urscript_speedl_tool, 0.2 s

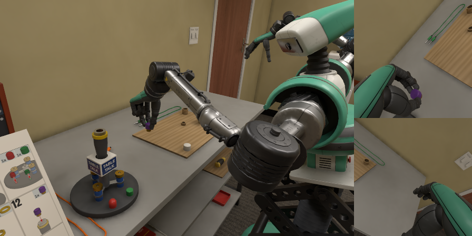R 422 195 1252, 0 100 0, -82 0 57, 96, tips 15 -12 123, 21 106 124, 4 106 125, -13 107 122, -28 104 102. L -76 335 711, 0 100 1, 60 0 -80, 15, tips 15 -32 124, 24 -62 125, 6 -62 125, -10 -43 56, -22 -42 51. Base. Camera 496, 2 40 92, 100 -4 0

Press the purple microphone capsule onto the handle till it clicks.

speedl(in_tool([0.000, 0.000, 0.000, 0.00, 0.00, 0.00]), a=5) # right
rq_move(0) # right
set_thumb([0.000, 0.000, 0.000]) # right
set_index([0.000, 0.000, 0.000]) # right
set_middle([0.000, 0.000, 0.000]) # right
set_ring([0.000, 0.000, 0.000]) # right
set_little([0.000, 0.000, 0.000]) # right
speedl(in_tool([-0.190, 0.058, -0.113, 0.00, 0.00, -0.52]), a=5) # left
rq_move(254) # left
set_thumb([0.000, 0.000, 0.000]) # left
set_index([0.000, 0.000, 0.000]) # left
set_middle([0.000, 0.000, 0.000]) # left
set_ring([0.000, 0.000, 0.000]) # left
set_little([0.000, 0.000, 0.000]) # left
set_base([0.000, 0.000, 0.00])
